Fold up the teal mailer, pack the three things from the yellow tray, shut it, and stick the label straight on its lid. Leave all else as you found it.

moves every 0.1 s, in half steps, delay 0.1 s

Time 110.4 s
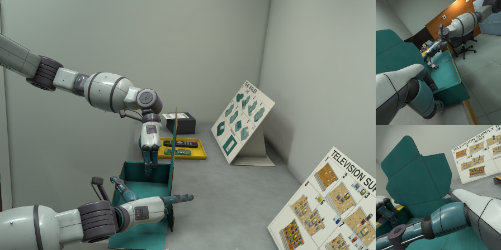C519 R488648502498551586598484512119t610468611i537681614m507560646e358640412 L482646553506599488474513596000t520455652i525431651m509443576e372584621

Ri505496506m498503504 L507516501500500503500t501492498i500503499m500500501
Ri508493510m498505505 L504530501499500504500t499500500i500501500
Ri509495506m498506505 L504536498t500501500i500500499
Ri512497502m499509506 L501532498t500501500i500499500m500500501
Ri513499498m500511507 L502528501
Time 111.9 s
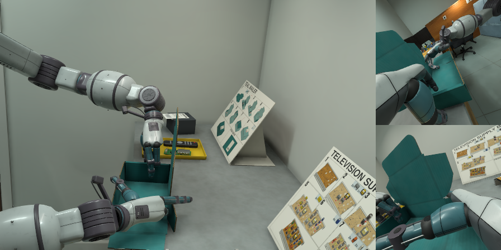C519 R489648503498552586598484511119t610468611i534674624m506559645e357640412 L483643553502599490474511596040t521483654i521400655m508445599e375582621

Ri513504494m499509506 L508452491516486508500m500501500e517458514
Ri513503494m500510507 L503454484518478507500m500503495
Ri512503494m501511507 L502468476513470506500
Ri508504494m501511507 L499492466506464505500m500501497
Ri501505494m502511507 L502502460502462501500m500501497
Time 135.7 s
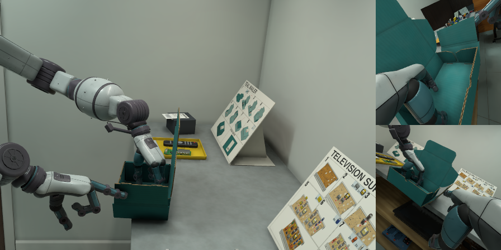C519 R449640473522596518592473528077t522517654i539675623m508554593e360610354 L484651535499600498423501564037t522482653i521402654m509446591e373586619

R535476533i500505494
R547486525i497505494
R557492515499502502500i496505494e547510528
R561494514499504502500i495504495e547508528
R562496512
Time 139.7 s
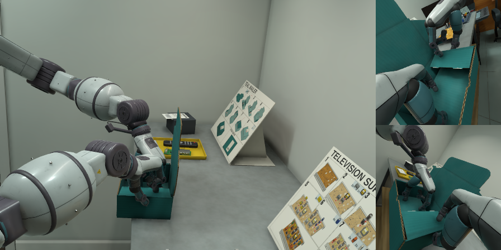C519 R489635501522594528557465574021t517527653i523583653m509554584e402603368 L484651536500600498423501564037t522482653i521402654m509446591e373586619

Rt504506500i499507501m500501497
Rt504506500i499505501m500502500
Rt504506500i499504501m500501502
Rt505505499i500503500m500500504
Rm500499505
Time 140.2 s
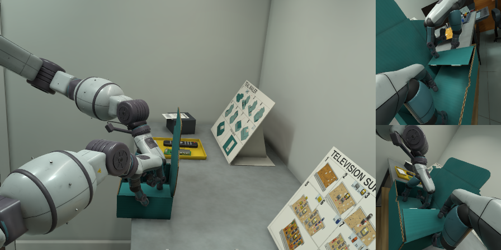C519 R489635501522593528557464574029t517524654i522592655m509555582e402603369 L484651536500600498423501564037t522482653i521402654m509446591e373586619

R508508506499496502500t505513498i501495499
R514512509496490505500t505524495i502484497m500500501
R517514511492486509500t506535491i504473493m500501498
R514516511491488508500t506536490i504475493m500500496
R508514512491490508500t506536490i503481495 L493540499
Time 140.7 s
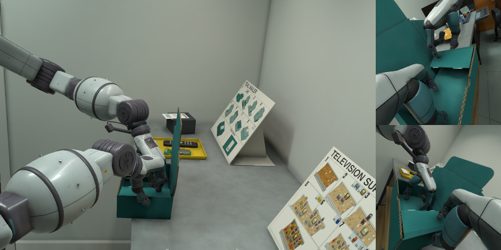C519 R490636501517595525552470580016t518529652i524577651m509555585e409598369 L484651536500600498423501563037t522481653i521402654m509446591e373586619

R504514514491490508500t506533491i502487497m500500496
R506516512491490508500
R504518514489490507500t506525494i500496499m500501497
R504520514488492508500t505517496i499503501m500501498
R506522515490492510500t505510498i499508502e528490520
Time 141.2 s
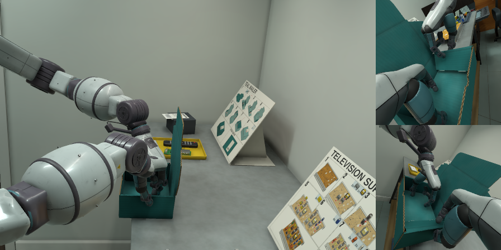C519 R490637500511598517546480586007t517536652i525571651m509555579e415595371 L484651536500600498423501563037t521481653i521402654m509446591e373586619

R506524515491490508500t504507499i498511502
R504524514489490507500t505504500i498510502
R503520513489490507500t505502500i499508501m500500501
R500520510489490507500t505502500i499505501m500500502
R498518509489490507500t505504500i500501500m500500503
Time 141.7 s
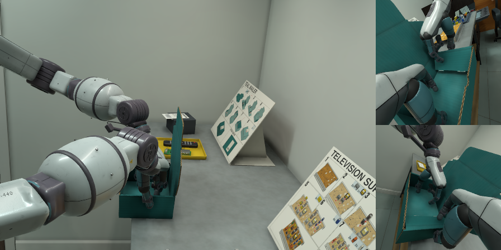C519 R490640501504600509539490592018t516532652i523586654m509556579e421592375 L484651536500600498423501564037t521481653i521402654m509446591e373586619

R499518507489492507500t506508499i501494499 L492538501
R501518506488492506500t506515497i502486497
R499516507487490507500t506524494i503478495
R498518506485488506500t505525493i503480494m500500499 L493538499
R498518509485488506500t505525494i502486496m500500498
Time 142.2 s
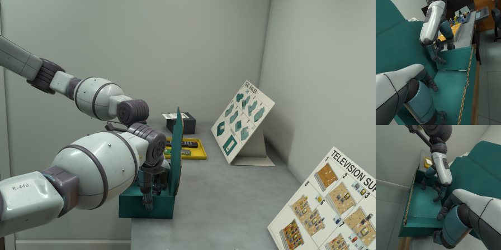C519 R490642501500600498531502595010t518535652i524575652m509556581e426590380 L484651536500600498423501564037t521481653i521402654m509446591e373586619

R498520509485490506500t504518496i500498500
R498522509485490506500t504511498i499505502m500500498
R498526509487490507500t505508499i499507502
R499524507488490506500t505505500i499508502 L493540499
R499518507489492504500t505503500i499507501
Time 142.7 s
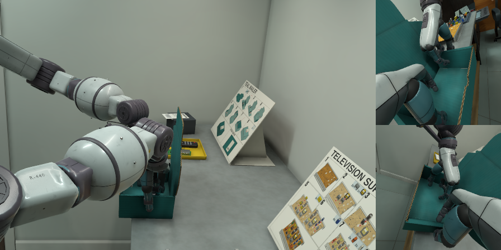C519 R489644501497599486522515597010t518536652i524578652m509556579e430588386 L484651536500600498423501564037t521481653i521402654m509446591e373586619

R498516506490492502500t503502500i499506501m500500502
R499516504490492502500t503501500i499505501m500499504
R500514503490492502500m500499505
R502512501490494502500t502501500i500502501m500499505
R502512501t501502500i500499500m500500504 L492538501
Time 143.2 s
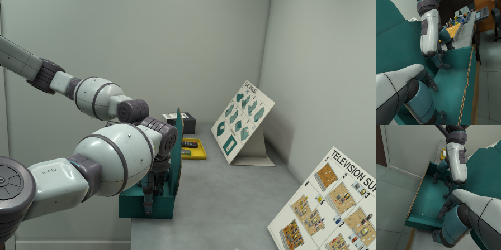C519 R489646501497597478514523596016t520534653i522586654m509555583e433587390 L484651536500600498423501564037t521481653i521402654m509446591e373586619

Rt500504500i500497500m500500502
Rm500500499
Rt500505499 L493538499
Ri500499500m500500499
Rt501503499i500500499m500500501
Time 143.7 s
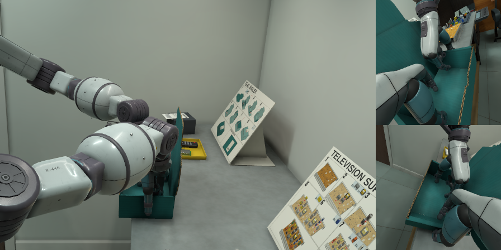C519 R489647501497597476513524596015t519534653i522586655m509555584e433587391 L484651536500600498423501564037t521481653i521402654m509446591e373586619

Rt501508498i502491498m500500502
R503504497t501519495i503480494m500500501
R502502494t503530490i505470490m500500498
R502502494t503531490i504473491m500500496
R501502496i504474491
Rt503530489m500500497
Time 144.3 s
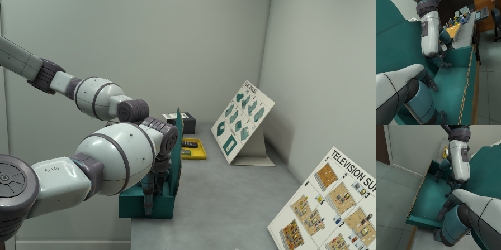C519 R489646500497597476513525596007t519538653i524575652m509556584e433587390 L484651536499600498423501564037t521481653i521402654m509446591e373586619

R503502497t503530489i503482493m500500497
R503500497
Ri503486494
R503498497
Rm500498498
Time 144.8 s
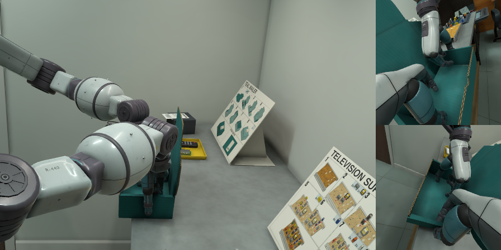C519 R488646500497597474513526596003t519541652i526569651m508559582e433587390 L484651536499600498423501564037t521482653i521402654m509446591e373586619

R504496498
hold
R504494498
Rm500498499
hold
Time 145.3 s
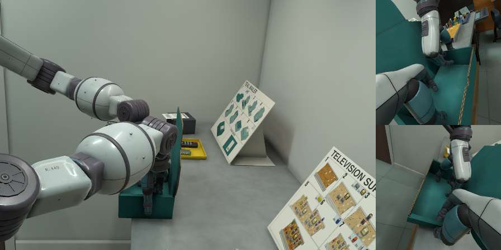C519 R488646499497597474513526596002t519542652i526569651m508560583e433587390 L484651536499600498423501564037t521482653i521402654m509446591e373586619

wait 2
R504498501502500501500t501514496i500493498m500499499
R503502503500500500500t500499500i500499500m500500501
Ri500501500
hold
R504496498507502501500t500500499i500501500
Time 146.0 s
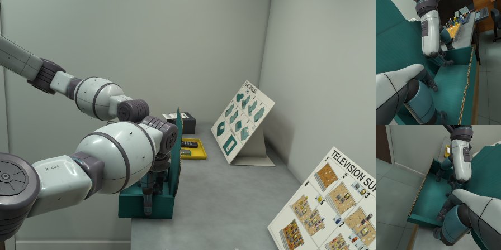C519 R488646499497596474513526596005t519539652i526571651m508560583e433587390 L484651536499600498423501564037t521482653i521402654m509446591e373586619

R504490498513502500500i500501500m500500499
R504490495521500499500t500498500i500502500
R502498494525500497500
R503500493527502496500i500500499
R504500495524500496500t502496501i499504502m500498504
